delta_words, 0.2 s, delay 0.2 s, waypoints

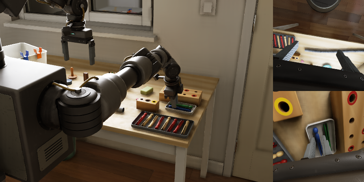R 178 663 1325, 17 96 24, 39 -29 87, 18. L -225 387 1160, 0 100 0, -90 0 44, 110. Camera 699, 0 41 91, 100 1 0

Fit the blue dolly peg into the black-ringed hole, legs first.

R left 1 down 10 tipaway 0 L right 0
